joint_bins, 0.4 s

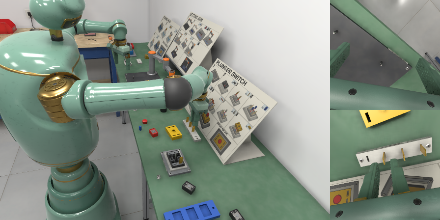R joints 108 28 -113 82 129 -88 81, 551 -169 968, -1 0 -100, 8 100 0, 19. L joints 132 87 -120 125 -123 113 -158, 358 401 1027, 1 0 -100, -38 93 0, 110. Torso joints 327. Base. Camera 130 -827 1537, 32 77 -56, 93 -36 4

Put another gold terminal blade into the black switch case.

123 128 128 126 123 132 126 45 128 128 128 128 128 128 128 255 128 128 128 128
